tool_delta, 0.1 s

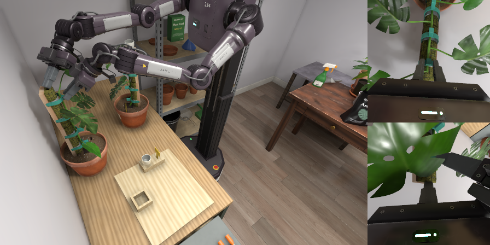R -436 401 585, -23 62 -75, 95 0 -30, 0. L -389 449 599, -69 66 -29, 40 2 -92, 19. Base. Camera 1665, 5 68 73, 100 -8 0

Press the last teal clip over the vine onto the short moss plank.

R513499512502503500501 L500500503499500500512 B500500500
